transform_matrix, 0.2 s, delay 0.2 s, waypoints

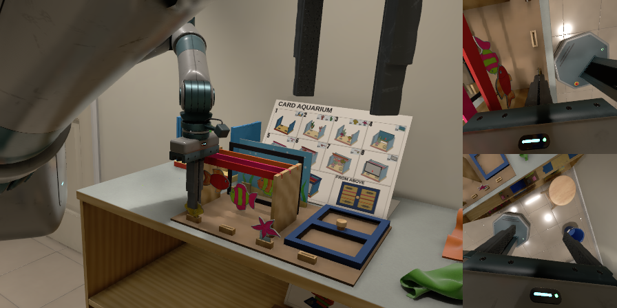R 419 -386 384, 0 -1 -100, 0 -100 1, 128. L 410 131 54, 0 0 -100, -81 -59 0, 2. Base. Camera 174 -728 423, 34 90 -26, 94 -34 5
right matrix: 1.000 0.001 -0.002 0.419 0.001 -1.000 -0.007 -0.386 -0.002 0.007 -1.000 0.384; gripper: 0.128
left matrix: 0.586 -0.811 0.001 0.410 -0.811 -0.586 0.000 0.131 0.000 -0.001 -1.000 0.054; gripper: 0.002
base: 0.000 0.000 0.000

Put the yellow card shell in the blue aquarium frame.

right matrix: 1.000 -0.001 -0.001 0.419 -0.001 -1.000 -0.001 -0.385 -0.001 0.001 -1.000 0.384
left matrix: 0.585 -0.811 0.004 0.410 -0.811 -0.585 -0.002 0.131 0.004 -0.002 -1.000 0.131; gripper: 0.000
